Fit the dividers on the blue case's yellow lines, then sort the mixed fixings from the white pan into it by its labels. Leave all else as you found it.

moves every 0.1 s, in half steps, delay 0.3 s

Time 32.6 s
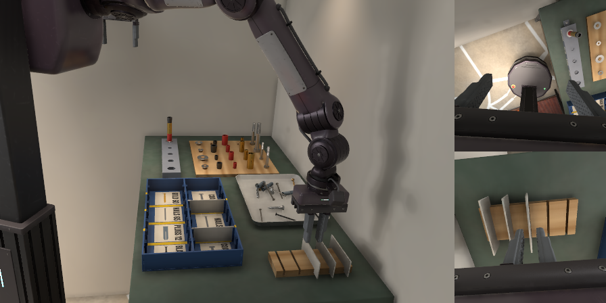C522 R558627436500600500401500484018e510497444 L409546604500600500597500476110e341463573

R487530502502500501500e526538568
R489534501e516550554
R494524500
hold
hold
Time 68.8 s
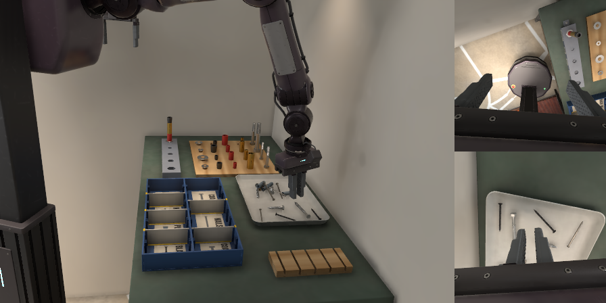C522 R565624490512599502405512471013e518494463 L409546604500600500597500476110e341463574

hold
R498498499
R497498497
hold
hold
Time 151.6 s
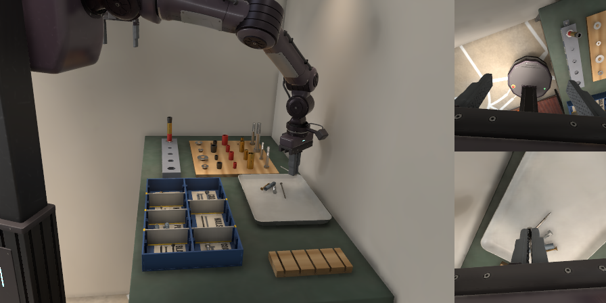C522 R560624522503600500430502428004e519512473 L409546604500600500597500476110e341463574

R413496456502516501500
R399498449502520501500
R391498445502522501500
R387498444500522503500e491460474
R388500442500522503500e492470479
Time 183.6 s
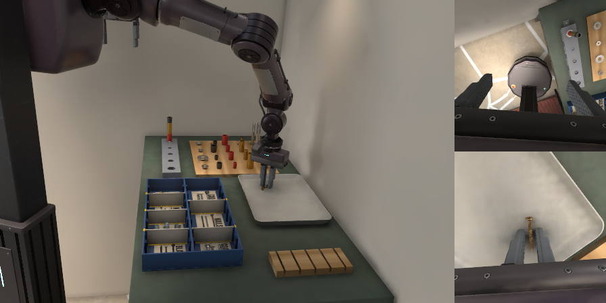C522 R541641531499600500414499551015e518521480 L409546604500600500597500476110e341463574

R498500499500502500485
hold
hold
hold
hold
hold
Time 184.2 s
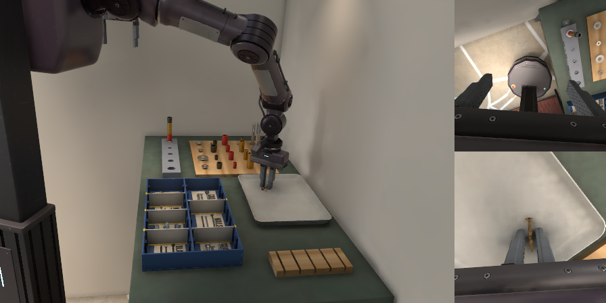C522 R541641531499600500414499552015e517522480 L409546604500600500597500476110e341463574

hold
hold
R496474499
R494448498500498500500
R491424495
R474418490500494500500
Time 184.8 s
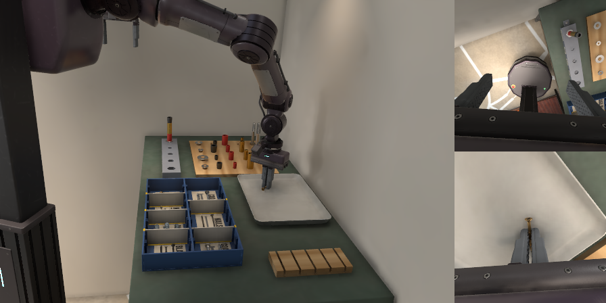C522 R541641531499600500414499552004e518520479 L409546604500600500597500476110e341463574

R433440476500482500500
R393474462500470500500
R375492454500466500500
R374498453500466500500
R372498455502466501500
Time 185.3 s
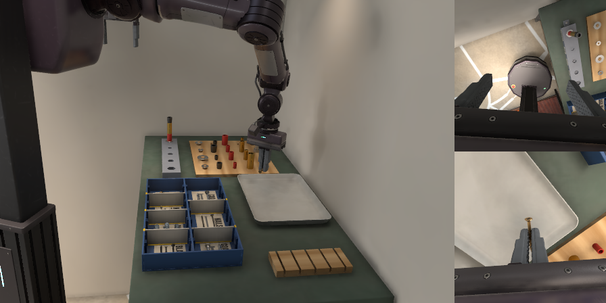C522 R531624527500600500410500543004e519506469 L409546604500600500597500476110e341463574

R372498455500466503500
R371500453499466502500
R372500452500466500500
R377498456500466500500
R387504459500468500500
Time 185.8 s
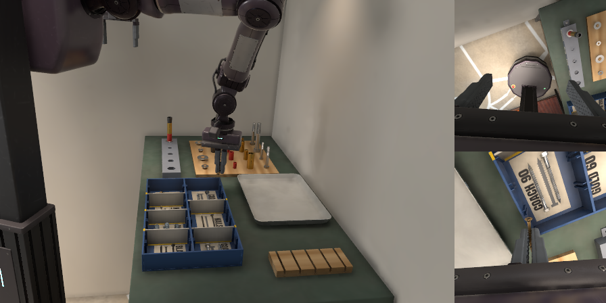C522 R493624513500600500400500508004e519502466 L409546604500600500597500476110e341463574

R422532471500478500500
R461558484500490503500
R485562492
R497554497501500498500e495538517
R498542499
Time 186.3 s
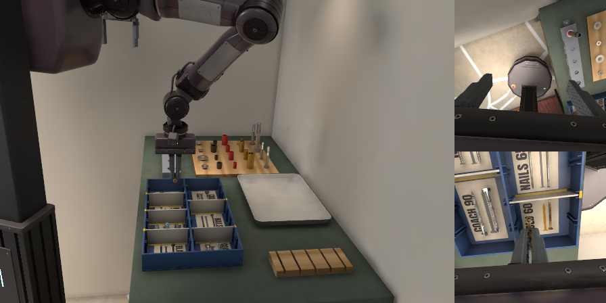C522 R469629505500600500401500484004e518513469 L408546604500600500597500476110e341463574

R499528502
R497512497
R497502497
hold
hold
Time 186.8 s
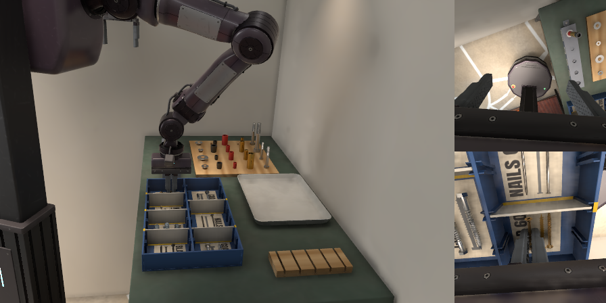C522 R468641504500600500401500484004e517520472 L409546604500600500597500476110e341463573

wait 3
R497498500
hold
R497498500
hold
hold
R498498499500500500510
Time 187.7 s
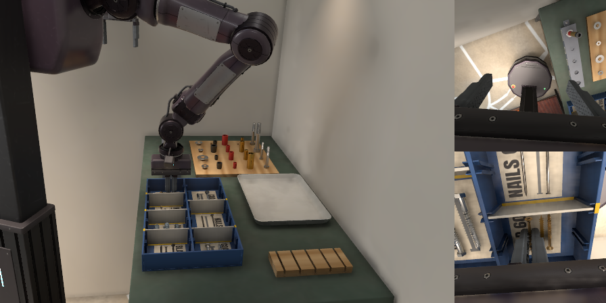C522 R468641505500600500401500484004e517520472 L409546604500600500597500476110e341463573

R498498499500500500509
hold
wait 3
R497486497
R497464497
R500438497500498500500
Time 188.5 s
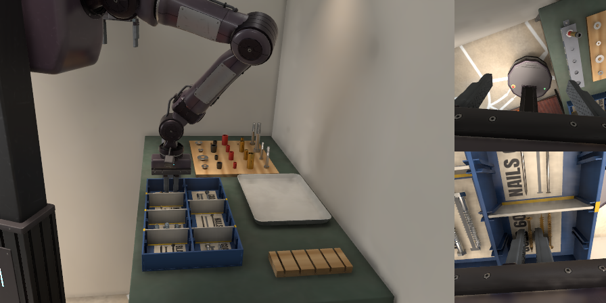C522 R468641505500600500401500484013e517520472 L409546604500600500597500476110e341463573

R502418494500494500500
R517414483500478500540
R540420463500450500540
R556430448500430500540
R563440441500420500540
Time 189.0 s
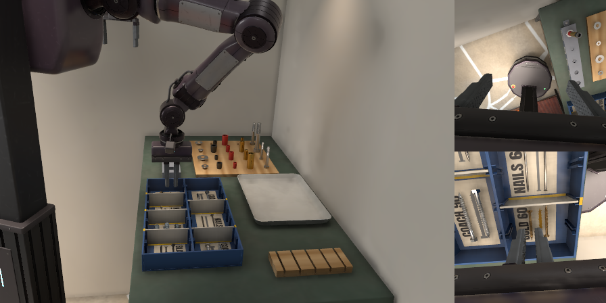C522 R469626504500600500402500480013e519506467 L409546604500600500597500476110e341463573

R565444438500416500540
R564444442500416500540
R564446442500418500540e446398479
R563448443500420500540
R553456451500432500540
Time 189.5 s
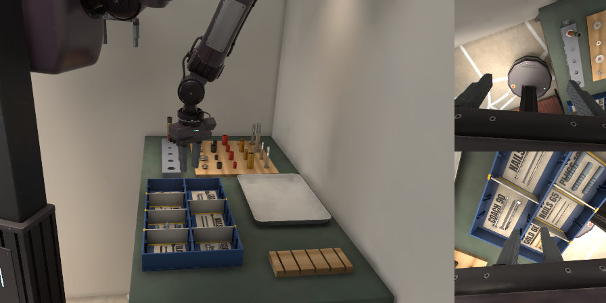C522 R488606488500600500445500417051e510471456 L409546604500600500597500476110e341463573

R540466461500448500530
R524478476500466500500
R509490489
hold
R498500499501500498500
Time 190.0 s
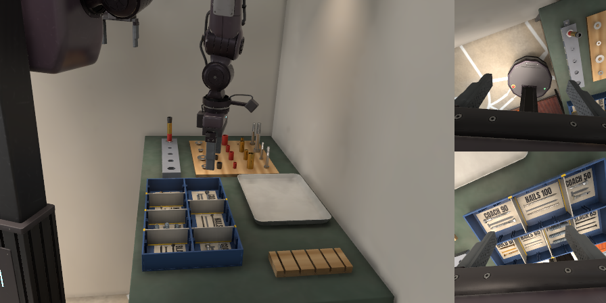C522 R501596477500600499496499400110e498454455 L409546604500600500597500476110e341463574

hold
hold
hold
hold
hold
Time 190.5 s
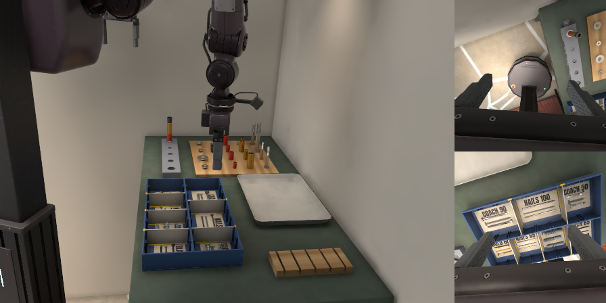C522 R501596476500600500499500400110e498453455 L409546604500600500597500476110e341463574

hold
hold
hold
hold
hold
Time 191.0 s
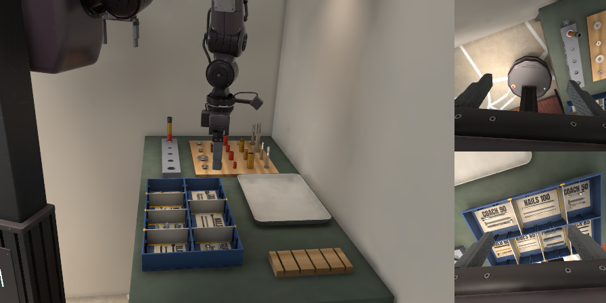C522 R501596476500600500499500400110e498454455 L409546604500600500597500476110e341463574

hold
hold
hold
hold
hold
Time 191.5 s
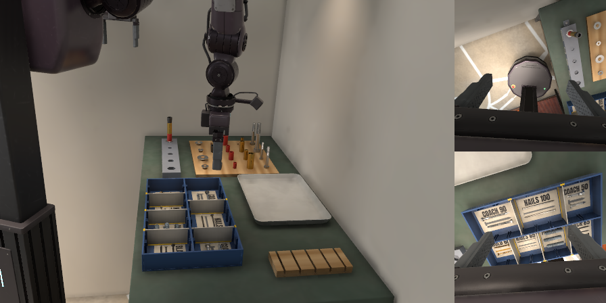C522 R501596476500600500499500400110e498454455 L409546604500600500597500476110e341463574

done
